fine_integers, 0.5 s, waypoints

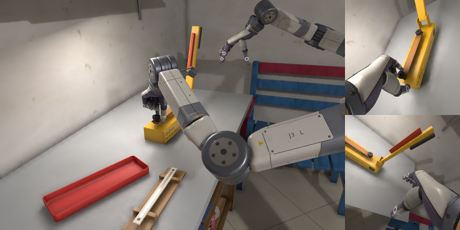R 544 -272 223, 0 0 -100, 100 0 0, 96, tips 15 -12 123, 21 106 124, 4 106 125, -13 107 122, -28 104 102. L 678 128 102, 0 0 -100, -76 65 0, 28, tips 15 -17 124, 15 -78 125, 6 -43 74, -10 -40 66, -21 -39 60. Base. Camera 225 806 475, 46 -78 -41, -87 -50 -3
54425,-27219,22269,-22211,-22209,0,9600,1495,-1204,12306,2111,10564,12424,395,10632,12533,-1254,10668,12163,-2814,10436,10223,67835,12765,10247,-13222,28472,-49,2841,1522,-1734,12399,1532,-7831,12539,610,-4318,7406,-973,-4022,6649,-2122,-3900,5992,0,0,0

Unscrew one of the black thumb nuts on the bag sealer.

54442,-27192,22213,-22209,-22206,18,9600,1492,-1201,12307,2112,10562,12425,393,10631,12533,-1256,10666,12164,-2815,10434,10224,69928,13192,10149,-13273,28514,69,2706,1520,-1699,12415,1518,-7345,12457,685,-4331,7436,-963,-4035,6584,-2136,-3900,5943,-70,-16,1
